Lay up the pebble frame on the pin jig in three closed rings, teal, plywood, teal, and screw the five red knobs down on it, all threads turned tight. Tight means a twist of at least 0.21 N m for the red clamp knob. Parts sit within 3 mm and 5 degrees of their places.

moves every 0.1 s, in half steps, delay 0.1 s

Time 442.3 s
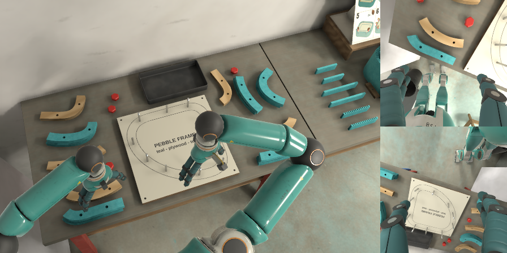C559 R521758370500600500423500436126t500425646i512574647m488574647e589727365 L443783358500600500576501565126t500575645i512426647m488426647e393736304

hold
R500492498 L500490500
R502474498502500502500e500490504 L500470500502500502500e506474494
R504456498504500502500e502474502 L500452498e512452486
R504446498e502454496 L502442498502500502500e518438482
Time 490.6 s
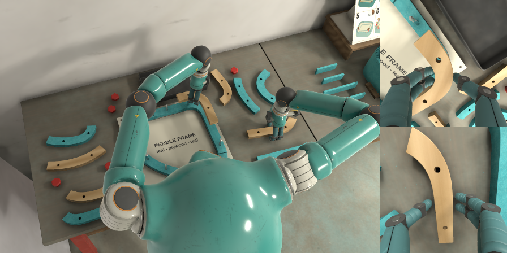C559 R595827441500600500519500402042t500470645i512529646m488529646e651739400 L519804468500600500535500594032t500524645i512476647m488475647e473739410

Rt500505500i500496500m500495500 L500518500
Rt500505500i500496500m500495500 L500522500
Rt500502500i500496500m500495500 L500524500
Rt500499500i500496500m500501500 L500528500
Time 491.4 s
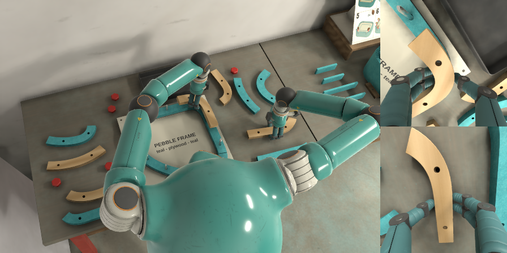C559 R595827441500600500519500402032t500475645i512523647m488524646e651739400 L519813468500600500535500594031t500524645i512477646m488475646e475744410

Rt500513496i500490497m500489497 L500508498t500488496i500506499m500507499
Rm500488497 Lt500490497i500504500m500505500
Lt500492498i500504500m500505500
Rm500489497 Li500504499m500505499
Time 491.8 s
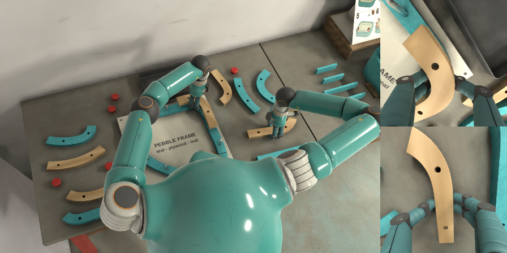C559 R595827441500600500519500402030t500477645i512523646m488524646e651739401 L519816468500600500535500594010t500514643i512487644m488486644e475746410

Lt500491498i500504499m500505499
Lt500491497
hold
hold
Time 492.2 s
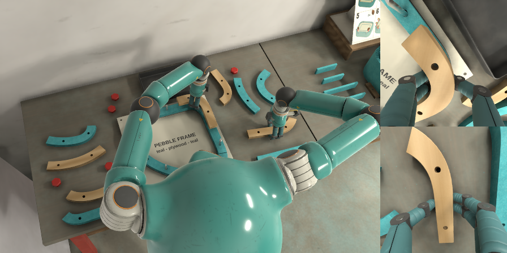C559 R595827441500600500519500402030t500476645i512523646m488523646e651739400 L519816468500600500535500594007t500513644i512490644m488488645e475746409

R498498498
hold
Li500502500
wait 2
L500498498
hold
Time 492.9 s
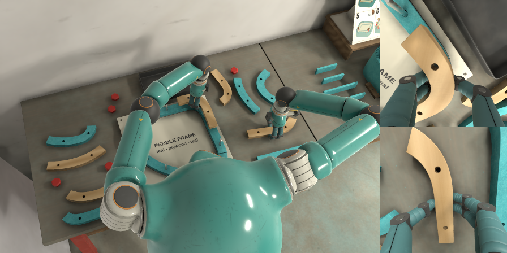C559 R594827441500600500519500402030t500476645i512523646m488523646e651739401 L519816468500600500535500594007t500513643i512490644m488488645e475746409

L500498498
Lm500504498
Lt500495498i500501499m500503499
Lt500499500i500501500m500501500
Lt500502500i500499500m500499500
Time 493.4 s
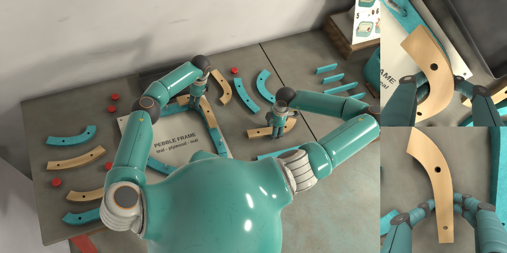C559 R594827441500600500519500402030t500476645i512523646m488523646e651739401 L519816469500600500535500594006t500512643i512490644m488488644e476746409

Lt500503500i500497500m500497500
Lt500503500i500496500m500496500
Lt500506500i500492500m500493500
L500500500t500517501i500483502m500483501
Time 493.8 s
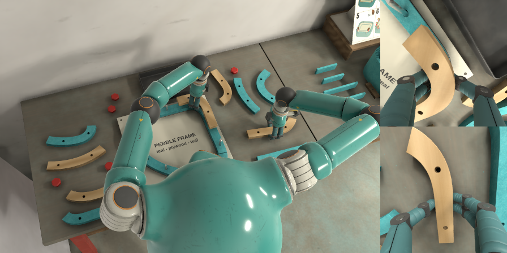C559 R594827441500600500519500402030t500476645i512523646m488523646e651739401 L519816468500600500535500594014t500517644i512487644m488485645e475746409

Lt500517502i500484502
Lt500511501i500488501m500489501
Li500494501m500495501
Li500497500
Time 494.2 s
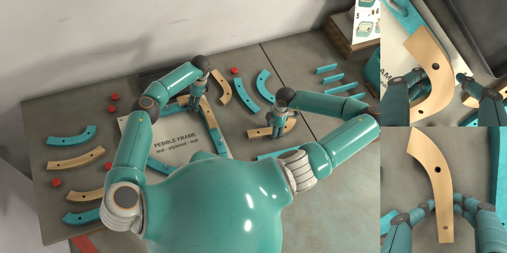C559 R594827441500600500519500402030t500476645i512523646m488523646e651739401 L519816468500600500535500594046t500533645i512471646m488470646e475746409

hold
Li500499500
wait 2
L500490498504500500500
L500480496508500500500
L500476496510500502500
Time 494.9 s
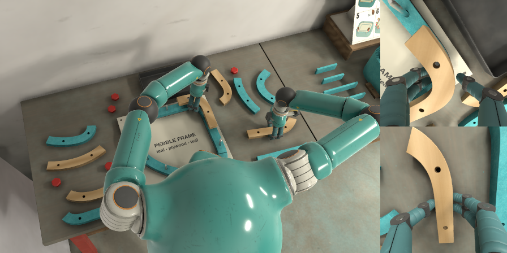C559 R594827441500600500519500402030t500476645i512523646m488523646e651739401 L519815468500600502535498594048t500533645i512468646m488469647e474745410

L500478496510502502500
L500478498510502500500
L500480500508500500500
L500488500504500500500
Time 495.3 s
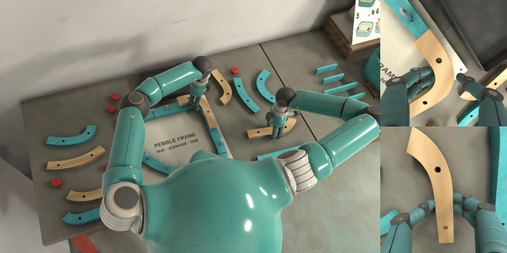C559 R594827441500600500519500402030t500476645i512523646m488523646e651739401 L519810468499600510536491593048t500533645i512468647m488468647e468741410

hold
hold
Lt500496500i500504500m500504500
Li500505500m500505500
Lt500496500i500505500m500505500
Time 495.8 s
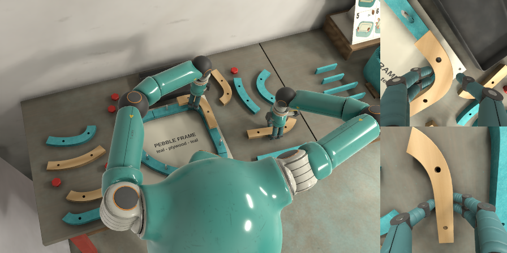C559 R594827441500600500519500402030t500476645i512523646m488523646e651739401 L519809468499599511536491593044t500532645i512470647m488470647e467740411

Lt500496500i500505500m500505500
Lt500496500i500505500m500505500
Lt500496500i500505500m500505500
Lt500496500i500501500m500505500
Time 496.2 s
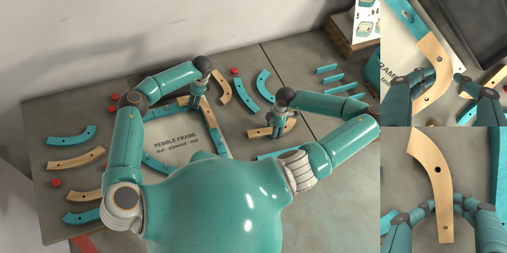C559 R594827441500600500519500402030t500476645i512523646m488523646e651739401 L519809468499599511536491593034t500527645i512476647m488476647e467740411

Lt500496500i500498500m500505500
Lt500496500m500505500
Lt500496500m500505500
Lt500496500m500505500
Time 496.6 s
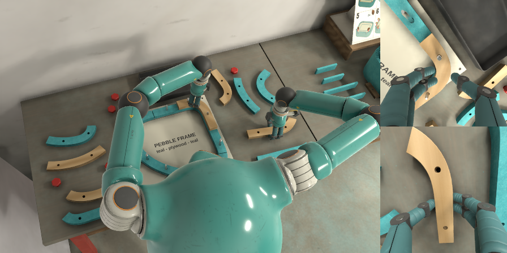C559 R594827441500600500519500402030t500476645i512523646m488523646e651739401 L519809468499599511536491593026t500522645i512475647m488482647e467740411

Lt500496500m500505500
Lt500496500m500505500
Lt500496500m500505500
Lt500496500m500505500
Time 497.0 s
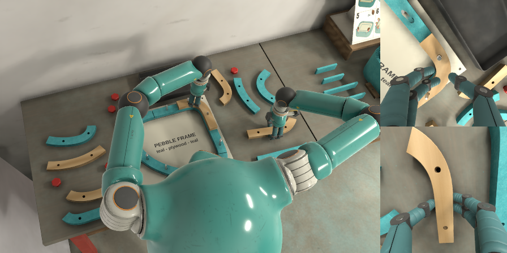C559 R594827441500600500519500402030t500476645i512523646m488523646e651739401 L519809468499599511536491593019t500517645i512475647m488487647e467740411

Lt500496500m500505500
Lt500496500m500505500
Lt500496501m500505500
Lt500496501
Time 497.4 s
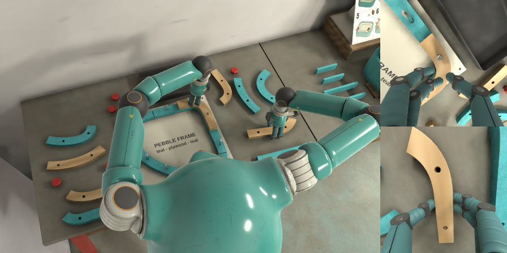C559 R594827441500600500519500402030t500476645i512523646m488523646e651739401 L519809468499599511536491593011t500512645i512475647m488493647e467740411

Lt500495500
hold
Lt500495497i500505499m500505498
Lt500497500i500503500m500501500
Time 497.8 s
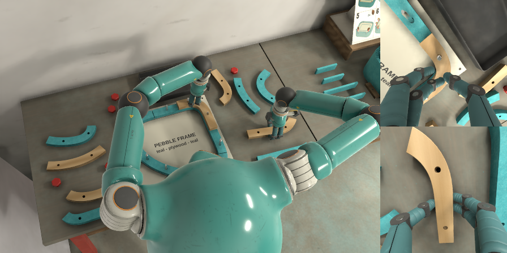C559 R594827441500600500519500402030t500476645i512523646m488523646e651739401 L519809468499599511536491593005t500507645i512475647m488496647e467740411

Li500505500
Lt500499501i500504500
Li500504500
Li500504500
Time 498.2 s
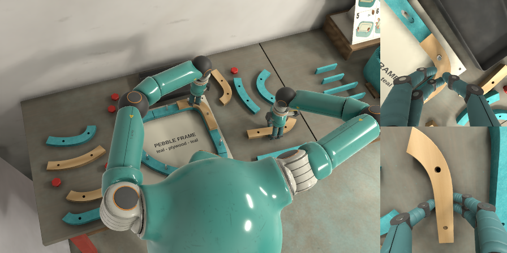C559 R594827441500600500519500402030t500476645i512523646m488523646e651739401 L519809468499599511536491593001t500506646i512481646m488496647e467740411

Li500504500
Li500504500
Li500504500
Li500504500
Lt500506499i500504500m500493499
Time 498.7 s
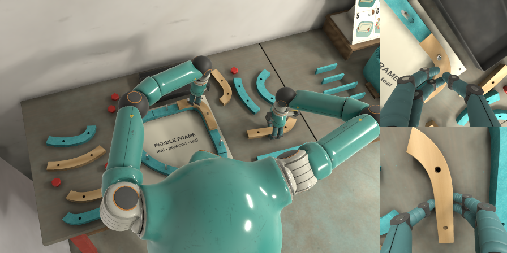C559 R594827441500600500519500402030t500476645i512523646m488523646e651739401 L519809468499599511536491593000t500506646i512485646m488496647e467740411

Lt500515499i500494500m500485499
Lt500521500i500485500m500482500
Lt500522500i500481500m500479500
Lm500484500
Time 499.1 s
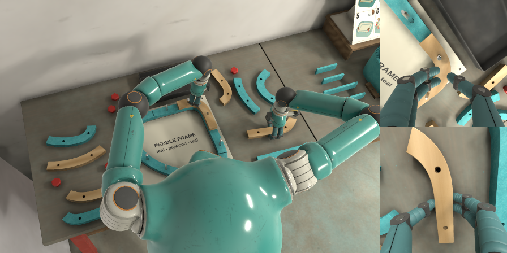C559 R594827441500600500519500402030t500476645i512523646m488523646e651739401 L519809468499599511536491593018t500519645i512482646m488484646e467740411

hold
Lm500495500
hold
L500498500
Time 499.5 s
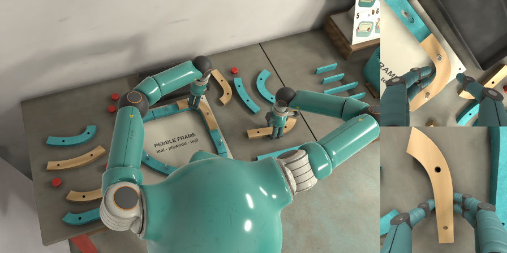C559 R594827441500600500519500402030t500476645i512523646m488523646e651739401 L519809468499599511536491593048t500533645i512468646m488469646e467740411

L500494500494500500500
L500488502488500500500
L500486502486500500500
L500488500488500498500
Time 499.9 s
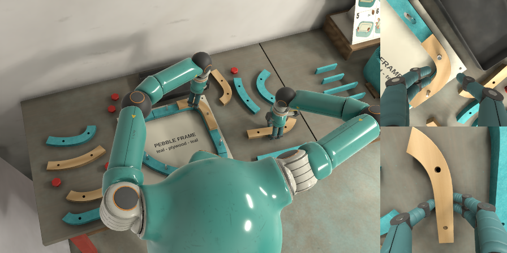C559 R594827441500600500519500402030t500476645i512523646m488523646e651739401 L519807468499600505536496593048t500533645i512468646m488468646e469740411

L500494500492500498500
L500498500
hold
hold
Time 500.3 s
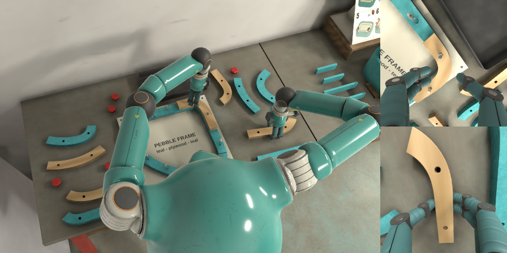C559 R594827441500600500519500402030t500476645i512523646m488523646e651739401 L519806468500600500536500593048t500533645i512468646m488468646e472740410

R500474498500498500500
R498446500500492500500
R488430504498472500500 L500498500
R476428507498448500500 L498496500
